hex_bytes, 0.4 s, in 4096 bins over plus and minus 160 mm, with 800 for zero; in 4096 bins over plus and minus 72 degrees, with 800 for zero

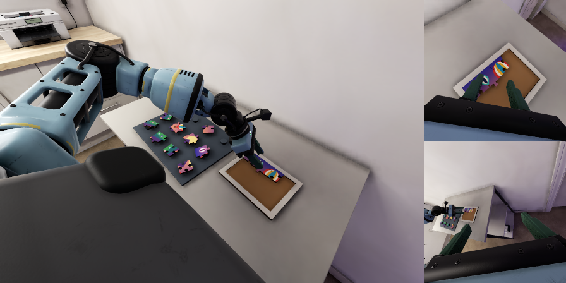R 444 146 -164, 10 63 77, 85 34 -39, 110. L 151 436 363, 58 80 -13, -23 0 -97, 51. Base. Head 44 45. Camera 503, 0 71 71, 100 0 0

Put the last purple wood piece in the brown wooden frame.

8008008008008008000006737C76989AE7F85B5889800800800800800
